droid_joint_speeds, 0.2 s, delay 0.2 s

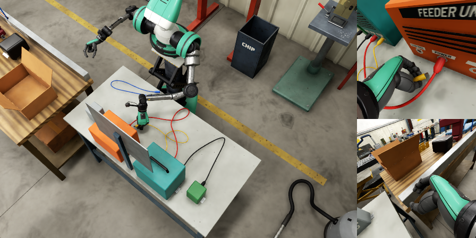R joints -38 49 43 137 32 -51 102, 443 -405 194, 71 41 -57, 50 -87 0, 32, tips 15 23 125, 24 70 125, 6 71 126, -10 40 66, -21 39 60. L joints 54 37 -55 90 27 -87 100, 596 205 40, 14 -25 -96, -59 -80 12, 13, tips 14 -31 125, 24 -59 126, 6 -60 126, -10 -42 56, -22 -41 51. Torso joints 289. Base. Camera 1189 1077 1936, -37 -32 -87, -63 77 -1

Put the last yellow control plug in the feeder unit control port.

[0.00, 0.00, 0.00, 0.00, 0.00, 0.00, 0.00, 0.67, 0.000, 0.000, 0.000, 0.000, 0.000, 0.000, 0.000, 0.000, 0.000, 0.000, 0.000, 0.000, 0.000, 0.000, 0.000, -0.11, 0.06, 0.35, -0.08, 0.44, -0.08, 0.20, 1.00, -0.003, 0.005, 0.001, 0.000, -0.005, 0.001, 0.000, 0.000, 0.000, 0.000, 0.004, 0.007, 0.001, 0.006, 0.008, 0.000, 0.000, 0.000, 0.00]
